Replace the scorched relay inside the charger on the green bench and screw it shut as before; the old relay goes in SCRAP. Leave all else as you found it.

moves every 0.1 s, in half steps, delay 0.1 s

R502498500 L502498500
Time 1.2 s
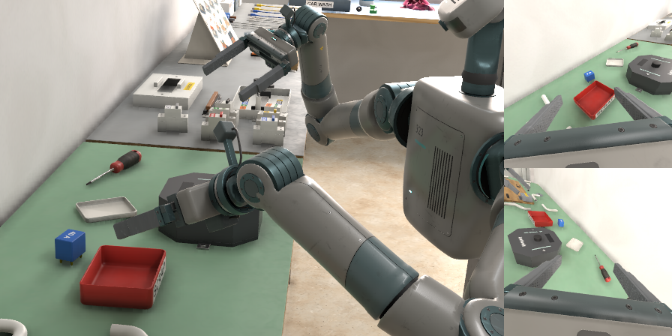C520 R486615694426547451436477574128e556656766 L466630536436551558567501574128e576635461

R502492500 L502492500
R502478500e500478500 L502478500e498482500
R504458500e500460500 L502460500e498462500
R504442500e500446500 L504444500e500446500
R504440500e500442500 L504440500e500442500
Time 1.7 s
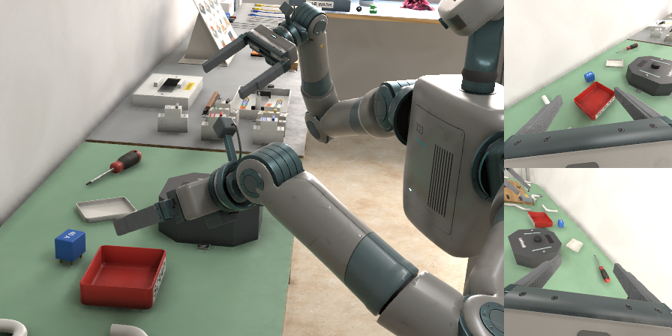C520 R486611694426547451436477574128e556650766 L466626536436551558567501574128e575630461

R502446500e502448500 L504446498e500448500
R502464500e502464500 L502462498e498464500
hold
hold
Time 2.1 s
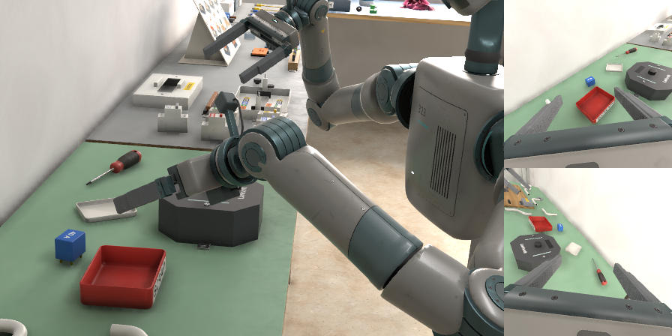C520 R486603694426547451436477574128e556644766 L466619536436551557567501574128e576623460

hold
hold
B503503494
B509509481
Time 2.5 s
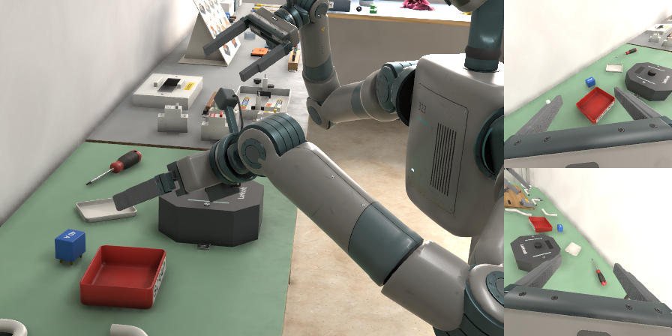C520 R486603695426547452437477574128e556644766 L465618537436551558568501573128e575623460

B518517463
B526525448
B533530437
B536533431
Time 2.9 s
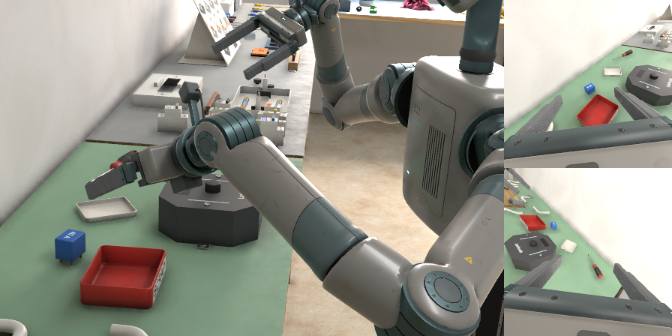C520 R490603701420547462447477582128e570644762 L449618547444551566577501564128e547623457

B536533429
B534531433
B529526441
B522520455
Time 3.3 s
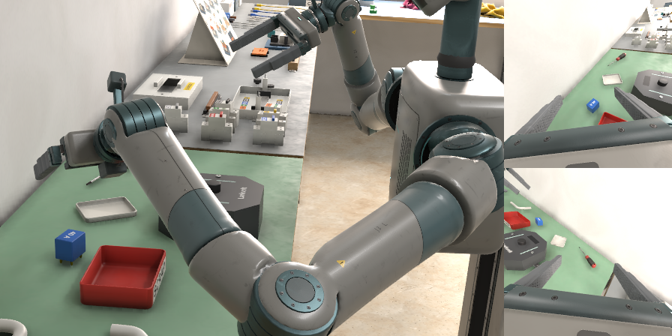C520 R498603707415547477464477590128e588644753 L429618564458551575588501548128e508623458

B513513472
B505505489
hold
hold
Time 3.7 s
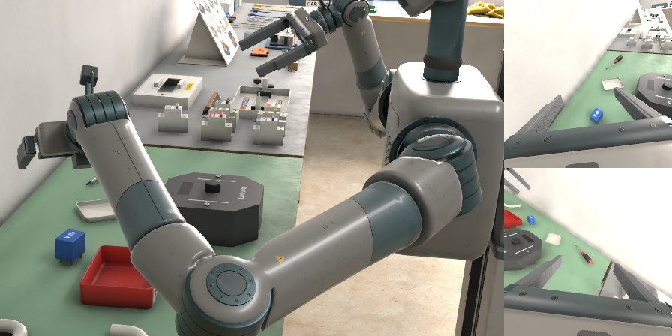C520 R501603709413547482468477592128e592644750 L424618570462551577590501544128e498623459

hold
hold
hold
hold
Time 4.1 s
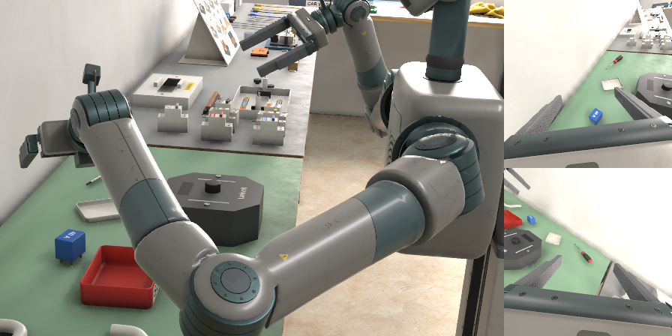C520 R500603710414547482468477592128e592644750 L424618570462551577590501544128e498623460

hold
hold
hold
R481510494504494496495 L512490521491502513494
R457524490505488489486 L524480544480506526483
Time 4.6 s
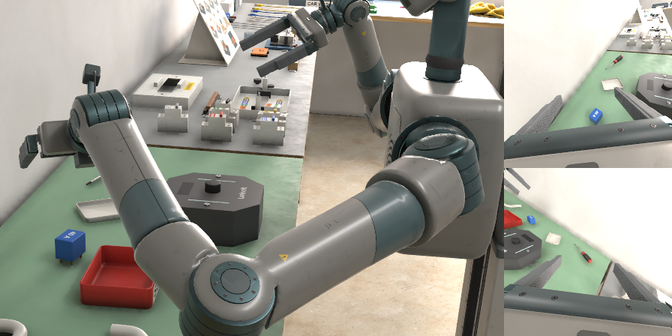C520 R501603710414547482468477592128e592644750 L424618570462551577590501544128e498623460

R428542487508480481500 L540466576471506537500
R408554485510476475492 L550458598466502540490
R396562482511472473500 L555452611466498540500
R392564480513470473491 L559450613464496538490
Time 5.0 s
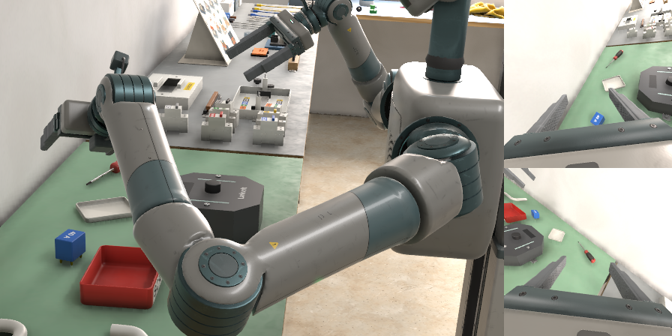C520 R487611708423558474454477586106e591632754 L431613584452555569588528540101e490616468

R394562482513472473500 L557452609463498536500
R400560484514472475491 L556452603463498532490
R404556487512474475500e451266497 L554454599465498530500
R406556487512476477500 L554454597465498528500
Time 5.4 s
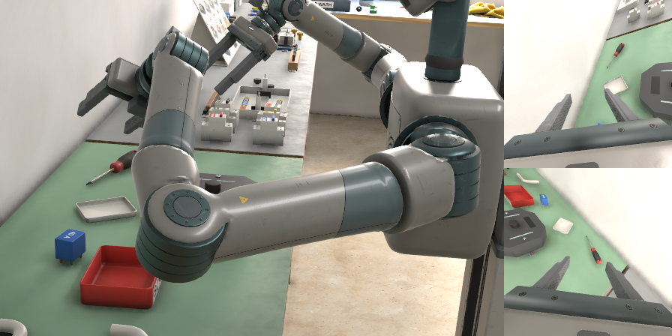C520 R472620705436570468439480577088e587600758 L439607599442557558581548534081e478603486

R402554487512476477491 L554454601463498528489
R396558484512474475500 L557452605458498526500
R390560485514472475493 L559450609456498526490
R388562483513470473500 L561448611454498527500
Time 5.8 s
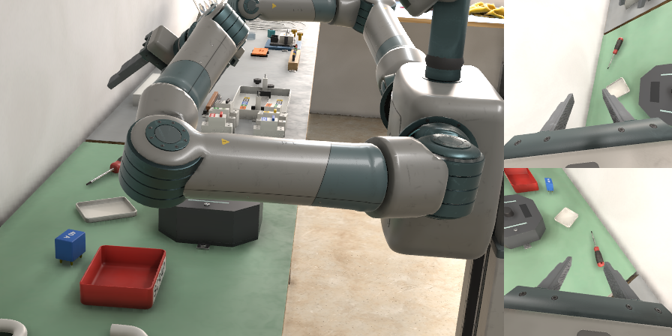C520 R455630704454581464425486565072e568571750 L448599618431558543570568521060e472586512

R388562481513470473491 L559452605454500525494e517376671
R389560479511470473500 L555458593454506523500e536370645
R395556476512472475495 L543466568448516523500e546378600
R408550479510474479500 L526478538440532526500e541402552
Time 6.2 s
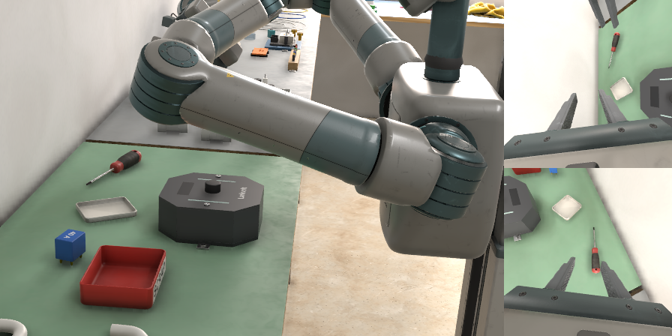C520 R439639703472589464415494552058e538564737 L456593633425558531562579503054e477565536

R432538483509480485500 L514488515430546527500
R459522488505488491500 L506494501424556528500
L504498498432552523500
L504498498453536517500
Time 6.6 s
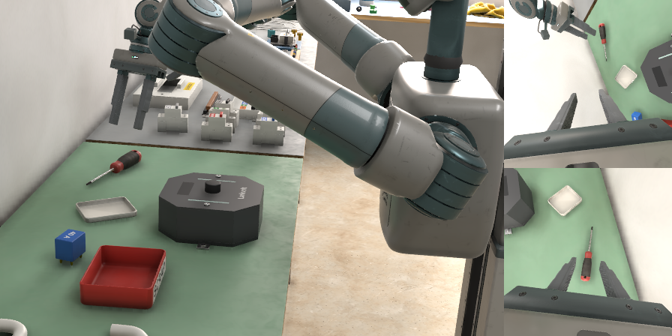C520 R428646700484592465410500543058e523567729 L458591636423557527545580460054e482554538

R502496498
L502498498492506503500
hold
hold
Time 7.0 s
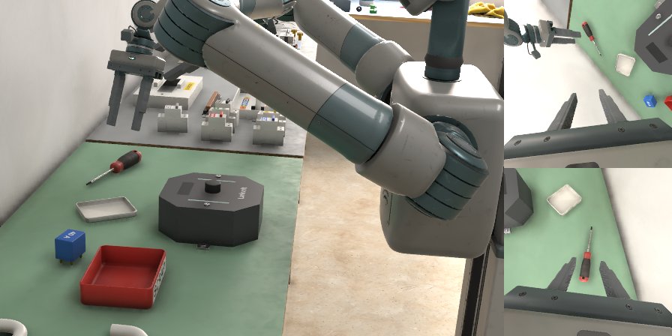C520 R428646700484592465410500543058e523567729 L458591636423557527535575443054e482553537

hold
hold
R504496498 L504496498
R506494495 L506496495
hold
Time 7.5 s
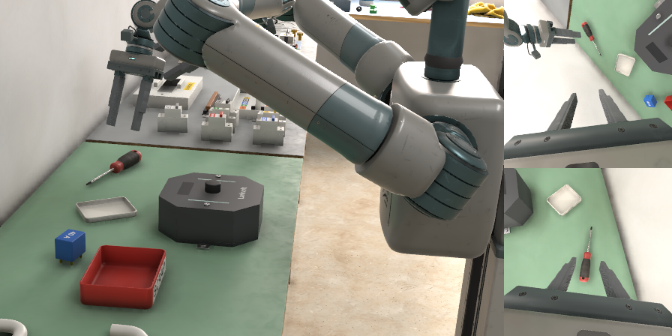C520 R428645700483592465410500543058e523566729 L458591636423557528535575444054e482553537

hold
hold
hold
R499516492
R496536484
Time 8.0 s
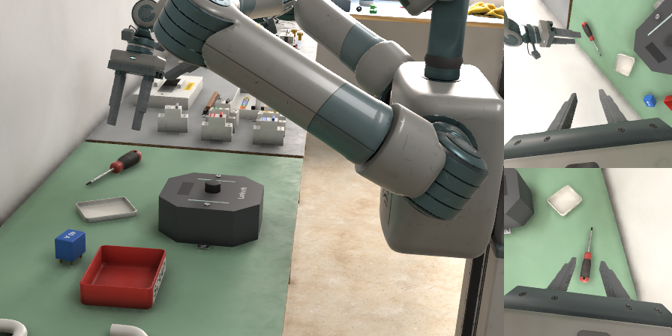C520 R428645700483592465410500543058e523566729 L458590636423557528535575444054e483552537

R493562475
R489576471500502500500
R491580473
R494576478e473544495
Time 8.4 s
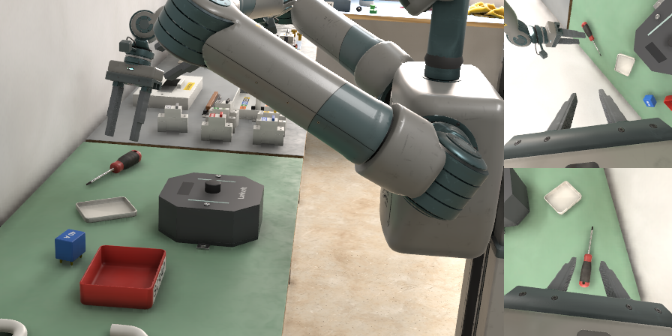C520 R426656696484592466410500543058e519570727 L458590636423557527535575444054e483552537

R499568486
R501558490
R501538494
hold
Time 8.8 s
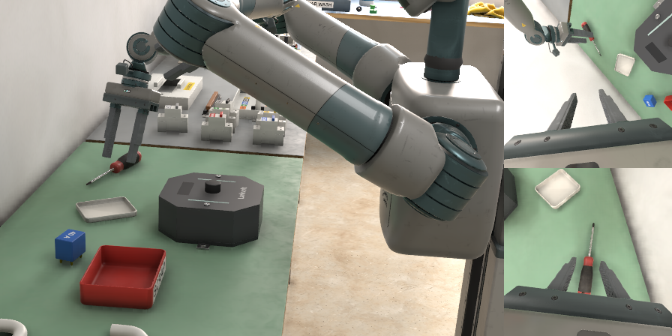C520 R426666695484592466410500543058e517576728 L458590636423557528535575444054e483553537

hold
R502500498
R502498498500500500460
R502498498500500500460
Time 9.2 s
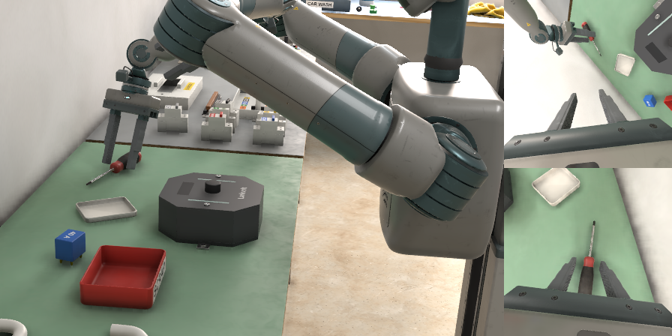C520 R426668694483592466410500543040e517576728 L458590636423557528535575444054e483553537

R502496498500500500460
hold
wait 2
R503472490500508496500
R504444480499518492500
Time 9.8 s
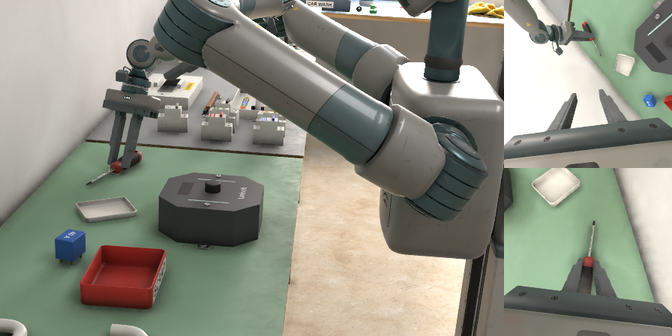C520 R426667694484592465410501544027e517576727 L458590636423557527535575444054e483553537

R505410467497528486500
R506394457496536482500
R507398451496542480500
R507412449496544478500
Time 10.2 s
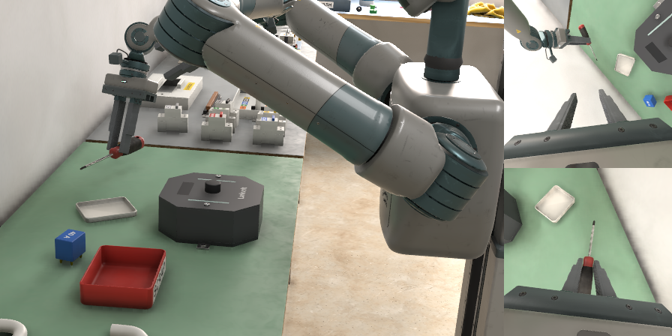C520 R426653689485593466420509559027e517566723 L458590636423557527535575444054e483553537

R507432449496546478500
R507442449494546478500
R507450449494546478500
R509450449494546478500e487474469
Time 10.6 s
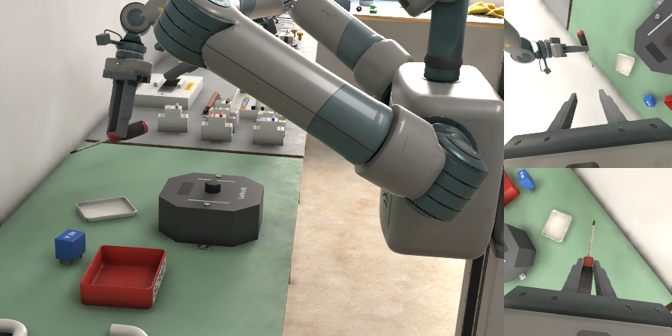C520 R427643681488594467439519577027e517557717 L458590636423557527535575444054e483553537

R509452447494546478500e488484475
R509452447494544478500e488494483
R507454447494544478500e486496481
R507452447494544478500e486492477
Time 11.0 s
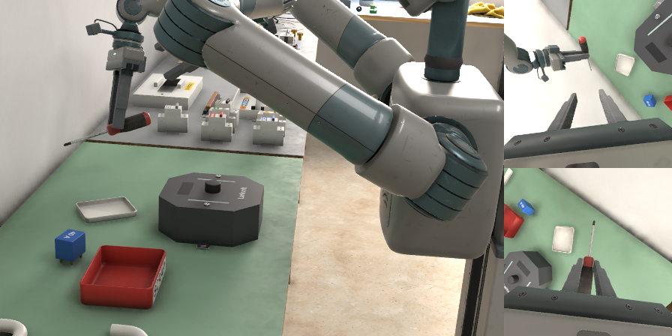C520 R428636673491594467463528588027e516554714 L458590636423557527535575444054e483553537

R507452447494546478500e486494479
R507452447496546478500e486500483
R509452447496546478500e485508489
R507452447494546478500e481516492
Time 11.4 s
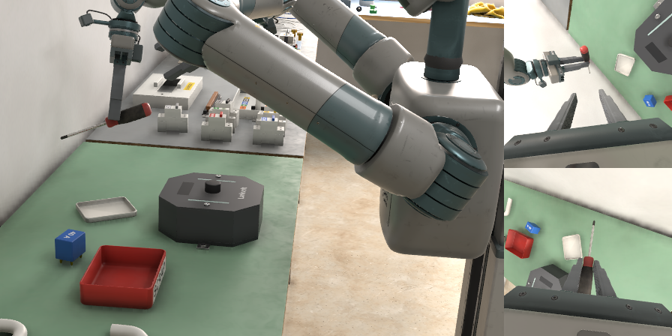C520 R428629665494594466490533594027e514553711 L458590636423557528535575444054e483552537

R507454447494546478500e481520494
R507452447494546478500e479524494
R507452447494546478500e477526492
R507452447494546478500e475530492
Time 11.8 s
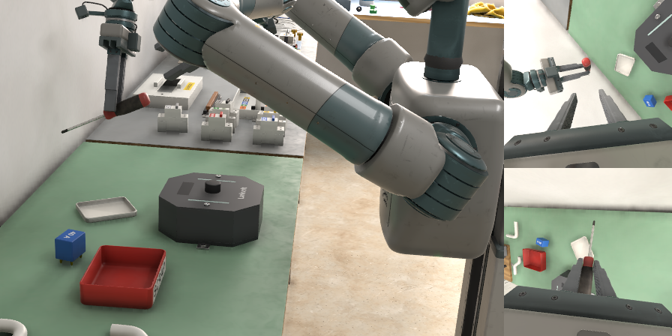C520 R429622657496593464517536592027e512555710 L458590636423557527535575444054e483553537

R507452447494546478500e473534493
R507454447494544478500e469542493
R507458453496540480500e467546493
R506466461496534484500e467550495
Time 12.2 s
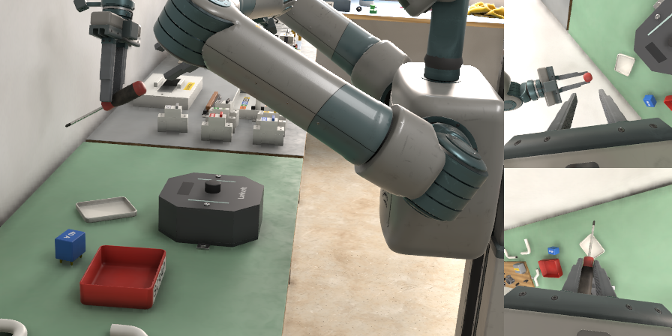C520 R430614648498593462546534582027e508561710 L458590636423557527535575444054e483553537

R505476473497522490500e476540496
R505486485497512494500
hold
hold
